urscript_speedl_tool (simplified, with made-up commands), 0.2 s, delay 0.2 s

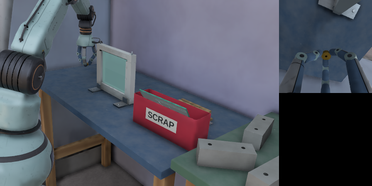R -254 413 1448, 0 100 1, -87 0 -48, 21, tips 0 -17 146, 18 10 146, -16 9 146. Base. Camera 512, 2 36 93, 100 -5 0

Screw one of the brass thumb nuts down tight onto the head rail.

speedl(in_tool([0.084, -0.008, -0.206, 0.00, 0.03, -0.61]), a=5)
rq_move(245)
set_thumb([0.000, 0.000, 0.000])
set_index([0.000, 0.000, 0.000])
set_middle([0.000, 0.000, 0.000])
set_base([0.000, 0.000, 0.00])
